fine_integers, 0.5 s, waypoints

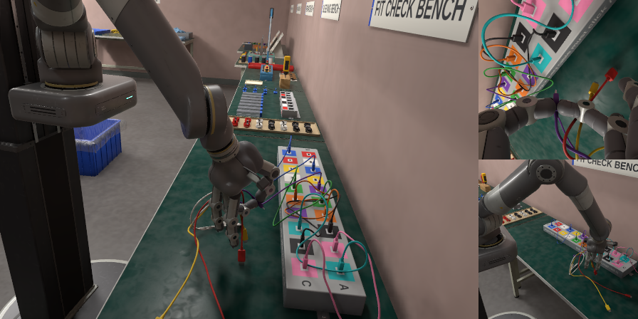R 586 -114 883, 32 45 -83, -59 -59 -55, 1, tips 0 -15 158, 30 94 176, 0 9 159, -30 95 177. Base. Camera 689 -799 1280, -20 90 -39, 97 24 6
58649,-11431,88253,-23816,9405,-1868,98,0,-1547,15788,3034,9426,17641,0,881,15938,-3034,9476,17658,0,0,0

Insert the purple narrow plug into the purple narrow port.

60734,-6349,89904,-21472,15387,4702,0,0,-158,14890,3034,9353,17626,0,-1222,14539,-3034,9463,17667,2,2,9
